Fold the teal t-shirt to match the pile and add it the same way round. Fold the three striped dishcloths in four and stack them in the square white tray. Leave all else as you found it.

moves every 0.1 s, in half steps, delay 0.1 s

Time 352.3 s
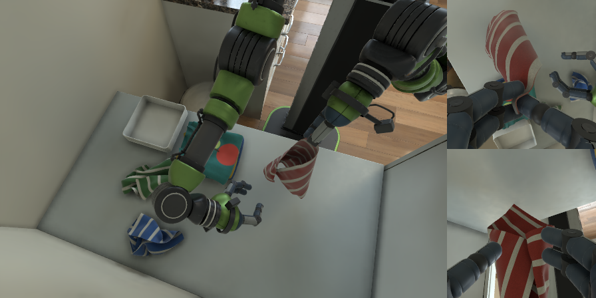C568 R511660277559571539440505580038t500472645i512527647m488527647e508600343 L542618302474596486441473424000t500502640i512494644m488496644e625629349

hold
hold
hold
hold
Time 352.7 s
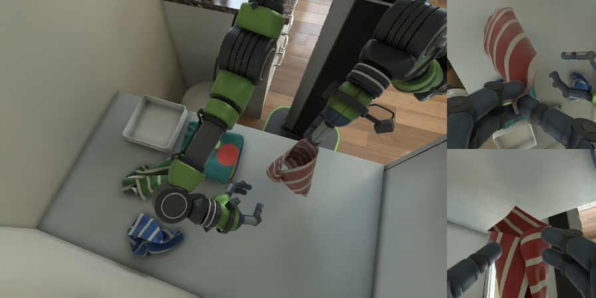C568 R511660277559571539440505580038t500472645i512527647m488527647e508600343 L542618302474596486441473424000t500502640i512494644m488496644e625629349

hold
hold
hold
hold
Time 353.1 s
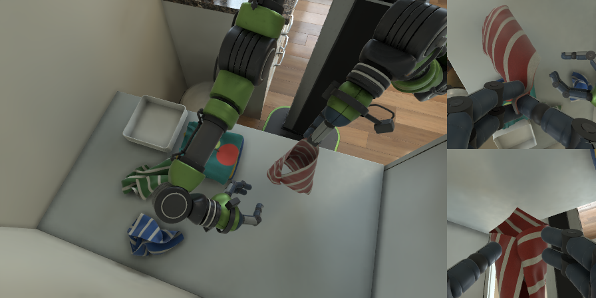C568 R511660277559571539440505580038t500472645i512527647m488527647e508600343 L542618302474596486441473424000t500502640i512494644m488496644e625629349

hold
hold
hold
hold
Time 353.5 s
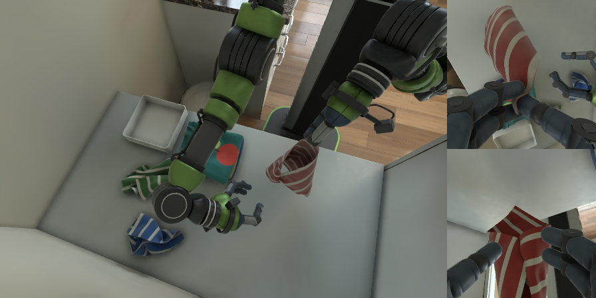C568 R511660277559571539440505580038t500472645i512527647m488527647e508600343 L542618302474596486441473424000t500502640i512494644m488496644e625629349

hold
hold
hold
hold
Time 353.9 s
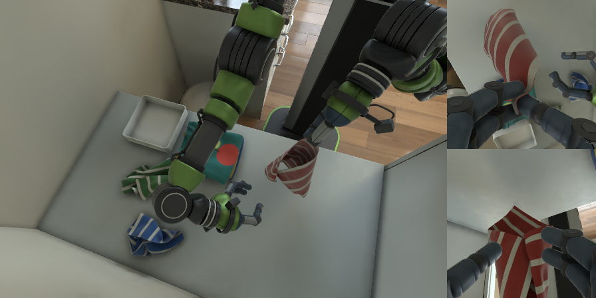C568 R511660277559571539440505580038t500472645i512527647m488527647e508600343 L542618302474596486441473424000t500502640i512494644m488496644e625629349

hold
hold
hold
hold
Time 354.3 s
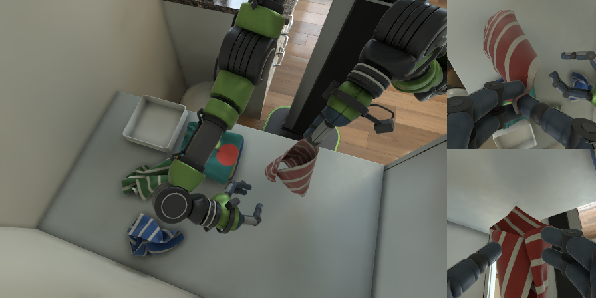C568 R511660277559571539440505580038t500472645i512527647m488527647e508600343 L542618302474596486441473424000t500502640i512494644m488496644e625629349

hold
hold
hold
hold
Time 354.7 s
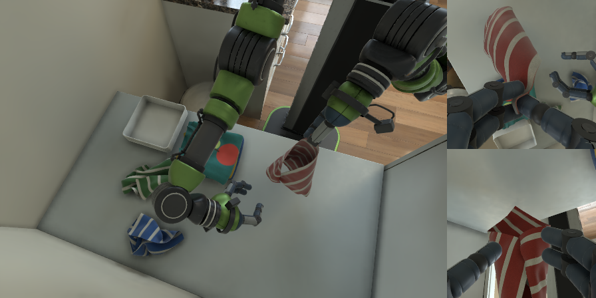C568 R511660277559571539440505580038t500472645i512527647m488527647e508600343 L542618302474596486441473424000t500502640i512494644m488496644e625629349

hold
hold
hold
hold
hold
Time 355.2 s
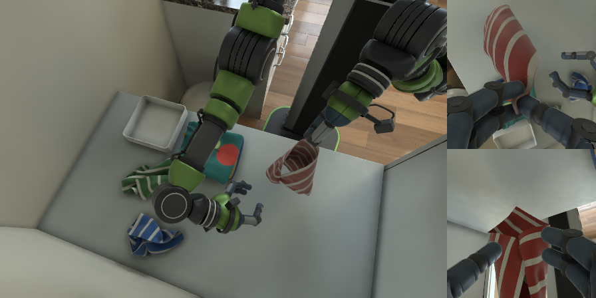C568 R511660277559571539440505580038t500472645i512527647m488527647e508600343 L542618302474596486441473424000t500502640i512494644m488496644e625629349

hold
hold
hold
hold
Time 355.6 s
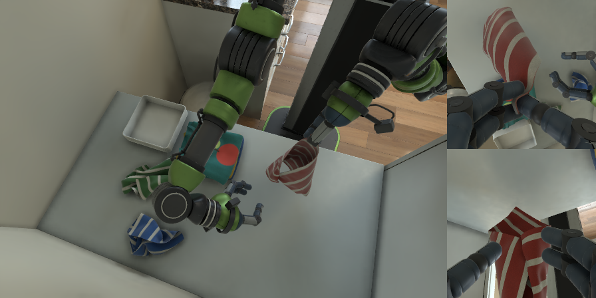C568 R511660277559571539440505580038t500472645i512527647m488527647e508600343 L542618302474596486441473424000t500502640i512494644m488496644e625629349

hold
hold
hold
hold
